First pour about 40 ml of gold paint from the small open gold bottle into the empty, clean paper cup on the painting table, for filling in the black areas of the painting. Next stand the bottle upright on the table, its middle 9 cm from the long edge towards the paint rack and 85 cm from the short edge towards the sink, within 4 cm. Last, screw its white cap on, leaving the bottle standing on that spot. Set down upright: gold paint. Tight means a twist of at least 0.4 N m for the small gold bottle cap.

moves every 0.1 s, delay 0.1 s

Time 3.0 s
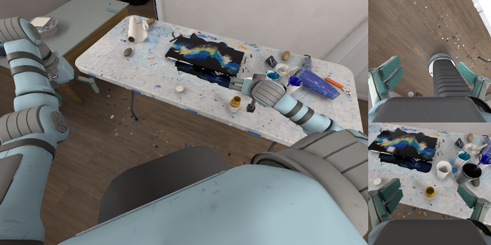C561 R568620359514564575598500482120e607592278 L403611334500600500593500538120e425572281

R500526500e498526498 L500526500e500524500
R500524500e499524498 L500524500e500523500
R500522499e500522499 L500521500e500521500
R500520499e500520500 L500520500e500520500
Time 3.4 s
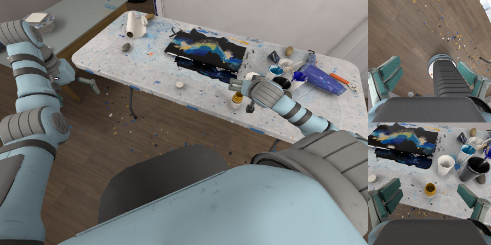C561 R568621359513564576598500483120e606594277 L403613334500600500593500538120e425573281

R500518500e501519501 L500519500e500519500
R500518500e500519501 L500519500e500519500
R500520500e500520500 L500519500e500520500
R500520500e500520500 L500519500e500520500
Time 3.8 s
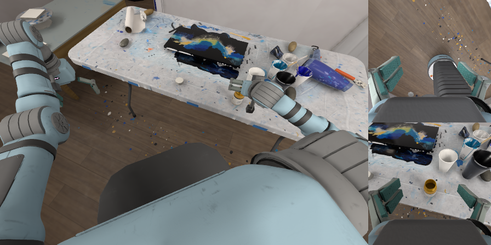C561 R568621359513564575598500482120e606593277 L403613334500600500593500538120e425573281

R500519500e501519501 L500519500e500520500
R500519500e500520501 L500520500e500520500
R500520500e500521500 L500520500e500520500
R500519499e500519500 L500519500e500520500
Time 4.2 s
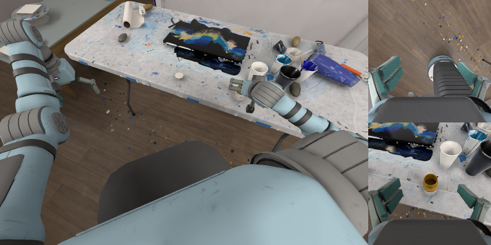C561 R568621359513564575598500482120e606593277 L403612334500600500593500538120e425573281

R500518499e501518502 L500517500e500519500
R500512500e503513504 L500512499e499516501
R500505500e502506503 L500506499
hold
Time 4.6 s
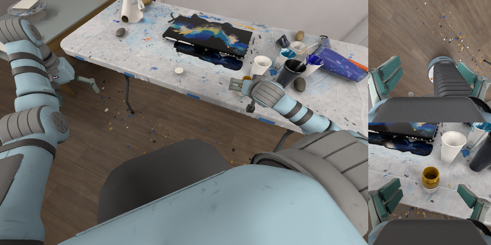C561 R568620358513564575598500482120e607592278 L403611334500600500593500538120e425572281

hold
hold
R500501500
R500502501500500500460
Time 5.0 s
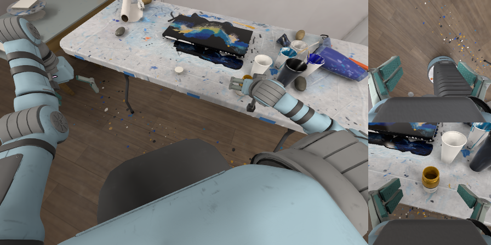C561 R568619359513564575598500482120e607592278 L403611334500600500593500538120e425572281

R502510508500500500460
R504520516500500500460
R504525520
R504524519
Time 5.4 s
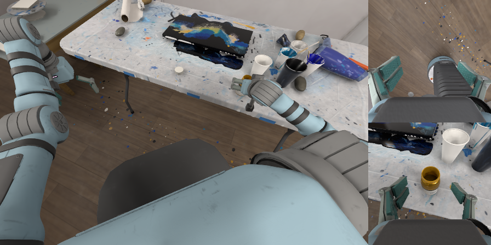C561 R569623362514564575598500482088e604596278 L403611334500600500593500538120e425572281

R503518515
R502515511
R501509507
hold
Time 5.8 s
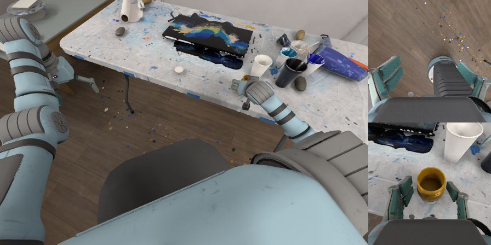C561 R570632369514565575598500482078e597603277 L403611334500600500593500538120e425572281

hold
R500499499500500500467
hold
R500500500
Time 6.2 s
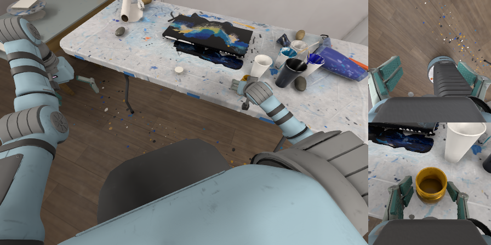C561 R570633370513564575598500482078e596604277 L403611334500600500593500538120e425572281

hold
hold
hold
hold
hold
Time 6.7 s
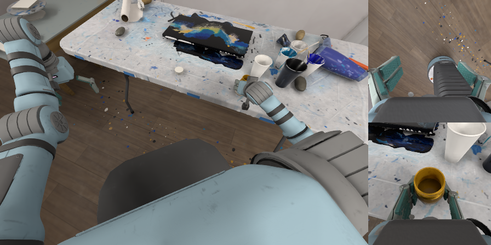C561 R570633370513564575598500482050e596604277 L403611334500600500593500538120e425572281

R500483500
R501466501500501501500
R502460506501503503500
R504465512502506506500
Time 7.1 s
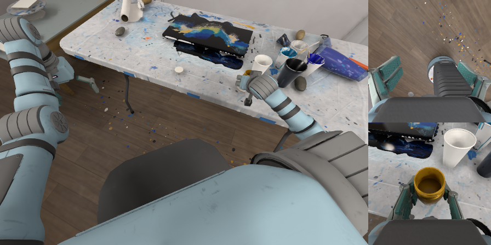C561 R571624370513565575598501481050e599600280 L403611334500600500593500538120e425572281

R508471522503512512500
R511478530504517517500
R512483534505520519500
R513485535506522521500
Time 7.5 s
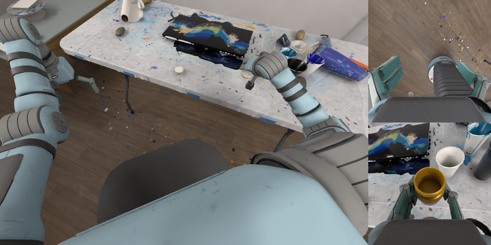C561 R574613381515565574590521463050e599594289 L403611334500600500593500538120e425572281

R512489532506523521500 L499500500
R511491529506523521500
R510493527506523521500
R509495525506522522500
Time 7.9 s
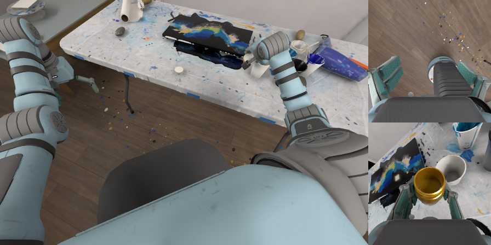C561 R579609394519566573562549439050e589595300 L403611334500600500593500538120e425572281

R509496524506522522500
R508497523506522521500
R508499522505520519500
R508500521504518516500
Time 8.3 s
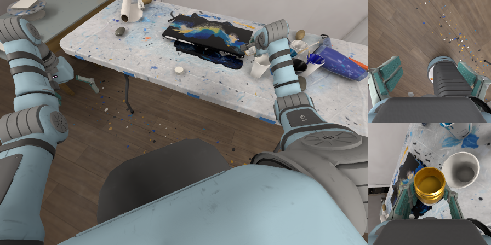C561 R583608405521568570521567429050e581592308 L403611334500600500593500538120e425572281

R504500513503511510500
R501499504502504503500
hold
R500500499
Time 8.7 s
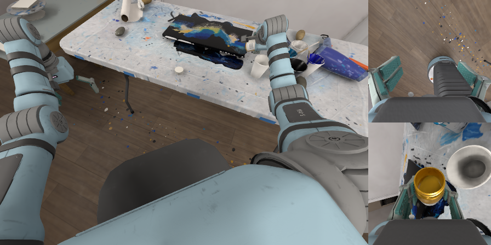C561 R585608410522568570503571429050e576589313 L403611334500600500593500538120e425572281

hold
hold
hold
hold
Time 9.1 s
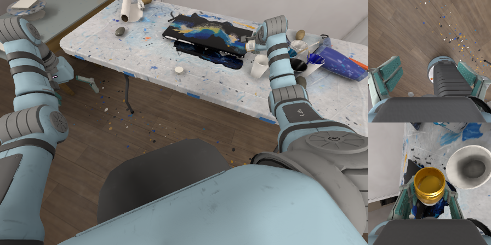C561 R585608410522568570503571430050e576589313 L403611334500600500593500538120e425572281

hold
hold
hold
hold
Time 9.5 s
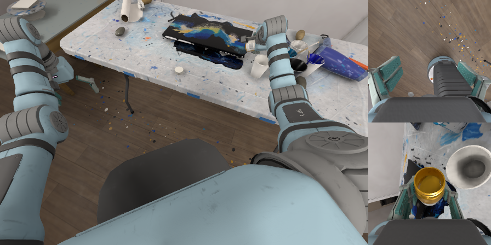C561 R585608410522568570503571430050e576589313 L403611334500600500593500538120e425572281

hold
hold
hold
R501499501502507507500
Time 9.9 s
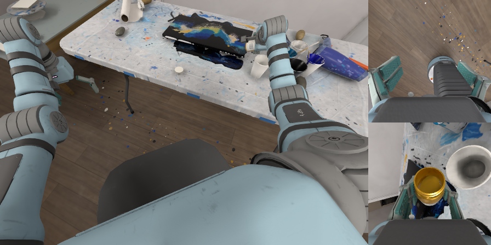C561 R585608410522568570503571430050e576589313 L403611334500600500593500538120e425572281

R503499503505514514500
R504503504506516517500
R505508504506516517500
R505512503506517517500
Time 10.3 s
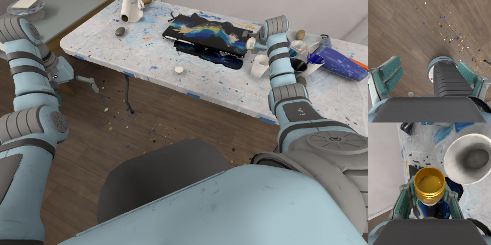C561 R586609411522568570476573436050e576588314 L403611334500600500593500538120e425572281

R505513503506518518500
R506508503507518519500
R507500502508518518500
R507496501510516515500
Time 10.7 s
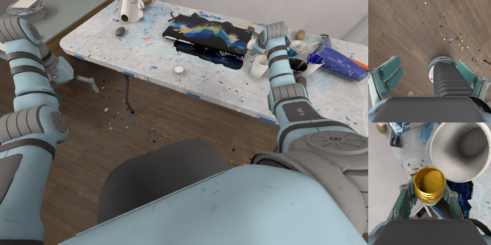C561 R589614413522568570441567454050e576588314 L403611334500600500593500538120e425572281

R506496500510512511500
R503497500507507506500
R501499500503502502500
R500499500
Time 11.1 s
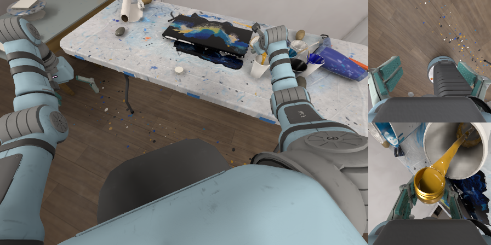C561 R591612413524562574427562471049e578589312 L403611334500600500593500538120e425572281

hold
hold
hold
hold
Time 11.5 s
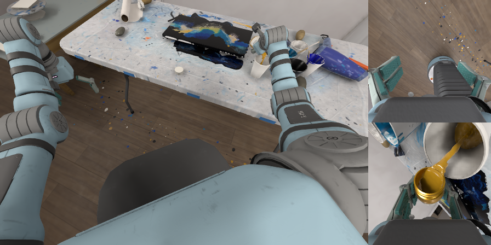C561 R591612413523562575427562471049e578589312 L403611334500600500593500538120e425572281

hold
hold
hold
hold
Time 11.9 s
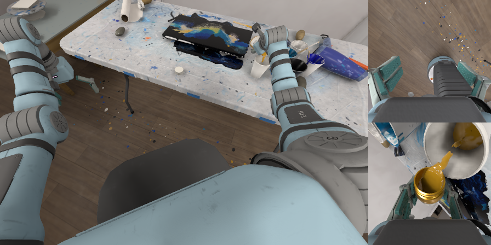C561 R591612413523562575427562471049e578589312 L403611334500600500593500538120e425572281

hold
hold
hold
hold
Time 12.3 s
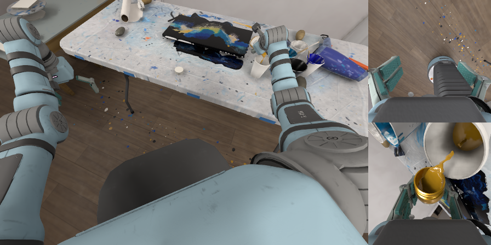C561 R591612413523562575427562471049e578589312 L403611334500600500593500538120e425572281

hold
hold
hold
hold
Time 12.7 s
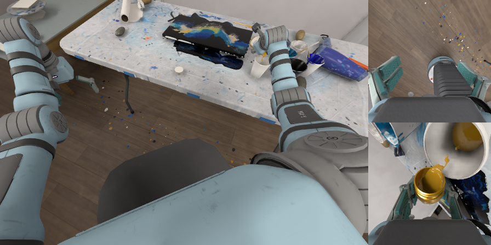C561 R591612413523562575427562471049e578589312 L403611334500600500593500538120e425572281

hold
hold
hold
hold
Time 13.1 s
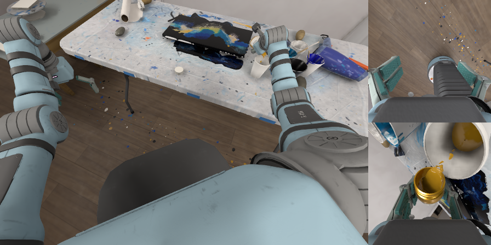C561 R591612413523562575427562471049e578589312 L403611334500600500593500538120e425572281

hold
hold
hold
R498501499495496496500
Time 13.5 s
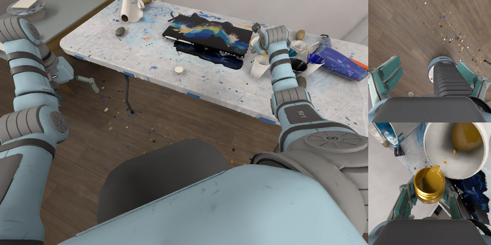C561 R591612413523562575427562471049e578589312 L403611334500600500593500538120e425572281

R495502499491491492500
R493502498490487488500
R493502498492487487500
R496501498495491491500
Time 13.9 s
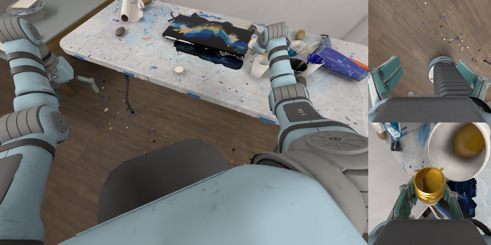C561 R589613413522568570441567454049e576588313 L403611334500600500593500538120e425572281

hold
hold
hold
hold
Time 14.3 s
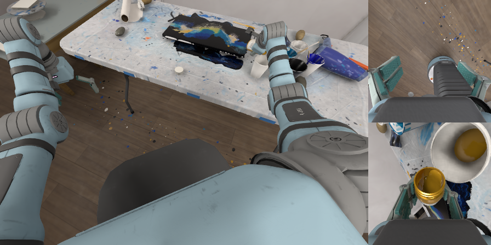C561 R588614412522569569447568449049e576588314 L403611334500600500593500538120e425572281

hold
hold
hold
hold
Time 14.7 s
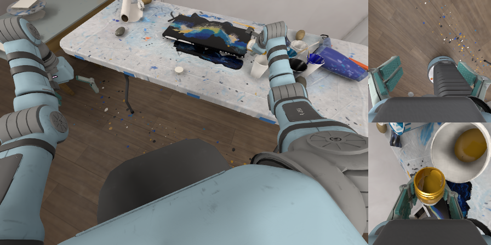C561 R588614412522568569447568449049e576588314 L403611334500600500593500538120e425572281

hold
hold
hold
hold
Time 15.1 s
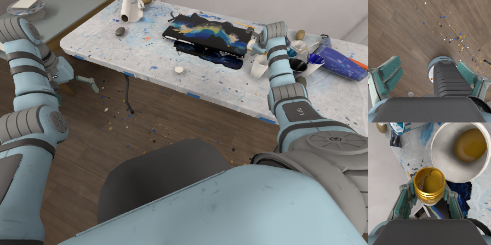C561 R588614412522568570447568449049e576588314 L403611334500600500593500538120e425572281

hold
hold
R496493498497489490500
R491487495493479480500
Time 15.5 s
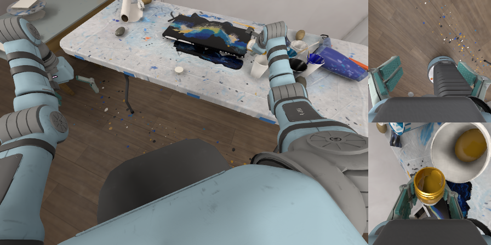C561 R588613412522568570449569448049e576588314 L403611334500600500593500538120e425572281

R488487493491475476500
R485491493491475477500
R478498494493474478500
R471504494494474479500
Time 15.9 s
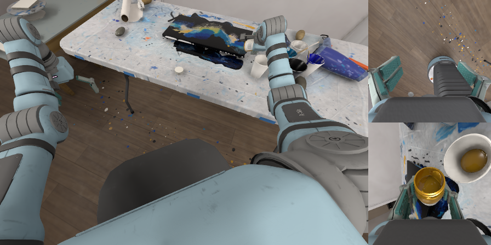C561 R583609410520569569496571430049e576589313 L403611334500600500593500538120e425572281

R466509492495473479500
R463510491497473480500
R462510489498473481500
R462510487498473480500
